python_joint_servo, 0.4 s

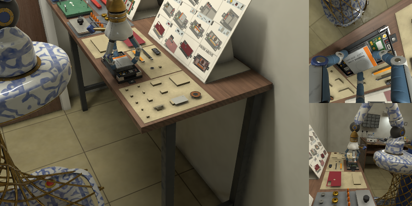R joints -13 26 -13 131 13 24 -40, 400 10 840, 0 -1 -100, 86 51 0, 67, tips 0 -43 146, 34 20 145, -38 21 146. Torso joints 526. Base. Camera 36 -980 1436, 36 72 -60, 89 -45 -2
arm.servo_j([-0.232, 0.456, -0.222, 2.285, 0.222, 0.421, -0.704])
arm.gripper.move(0.067)
arm.move_thumb(0.000, -0.043, 0.146)
arm.move_index(0.034, 0.020, 0.145)
arm.move_middle(-0.038, 0.021, 0.146)
torso.move(0.526)
base.move(0.000, 0.000, 0.000)

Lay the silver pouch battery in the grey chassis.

arm.servo_j([-0.231, 0.457, -0.221, 2.285, 0.223, 0.420, -0.704])
arm.move_thumb(0.000, -0.044, 0.147)
arm.move_index(0.034, 0.020, 0.146)
arm.move_middle(-0.038, 0.021, 0.147)
